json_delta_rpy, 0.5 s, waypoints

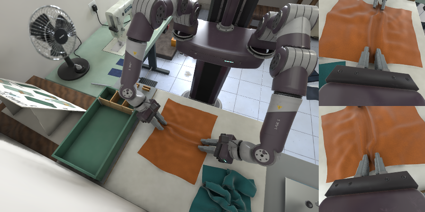R 534 -122 19, 7 63 -77, 99 -11 0, 21. L 554 74 20, -6 -75 -66, -100 9 0, 21. Base. Camera 814 15 657, -49 -25 -84, -39 92 -4

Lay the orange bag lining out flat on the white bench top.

{"right": {"position": {"x": -0.4, "y": -0.5, "z": -3.9}, "rotation": {"roll": -0.3, "pitch": 0.0, "yaw": 0.0}, "grip": 0.14}, "left": {"position": {"x": -0.4, "y": -0.7, "z": -3.9}, "rotation": {"roll": 0.0, "pitch": 0.1, "yaw": 0.0}, "grip": 0.14}}
